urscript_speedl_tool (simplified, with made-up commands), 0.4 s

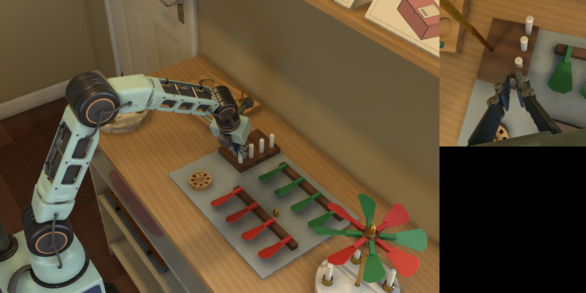R 43 1082 1193, 18 91 37, 90 0 -44, 13. Base. Camera 2019, -1 67 75, 100 2 0

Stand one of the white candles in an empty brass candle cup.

speedl(in_tool([0.008, 0.000, -0.018, 0.00, 0.00, 0.00]), a=5)
rq_move(254)
set_base([0.000, 0.000, 0.000])
